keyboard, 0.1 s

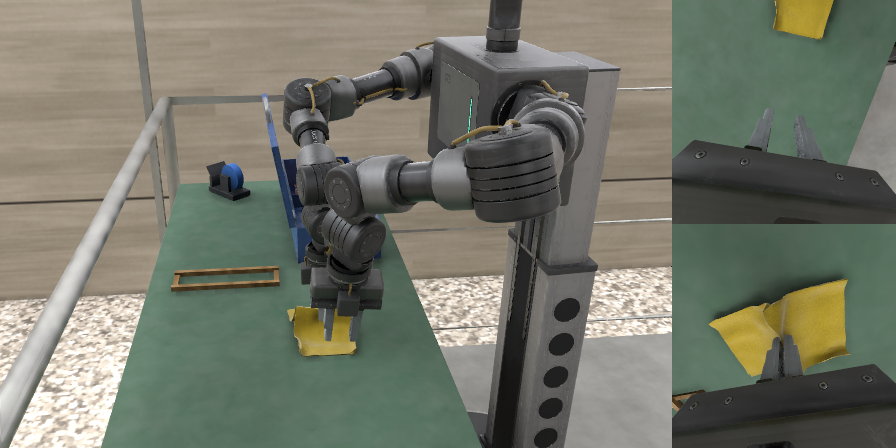R -26 744 1194, 0 100 0, 10 0 -100, 4. L 8 624 942, -9 98 20, 99 7 8, 30. Base. Camera 786, 0 41 91, 100 0 0

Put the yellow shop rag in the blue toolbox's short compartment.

R> z2
